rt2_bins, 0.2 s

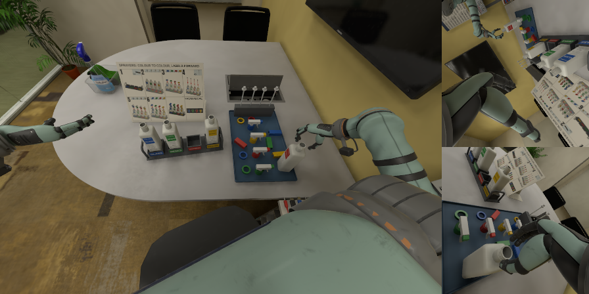R 257 -456 208, 0 0 -100, 96 26 0, 37, tips 13 14 104, 20 64 106, 6 64 105. L 516 224 341, 87 -35 -34, 37 93 0, 81, tips 13 10 103, 18 -89 104, 3 -90 105. Base. Head -24 53. Camera 101 -30 651, 49 -24 -84, -40 -92 3

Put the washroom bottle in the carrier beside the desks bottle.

0 128 128 116 128 128 128 138 128 128 128 128 128 128 128 128 128 128 128 128 128 128 128 0 128 128 128 128 128 128 128 128 128 128 128 128 128 128
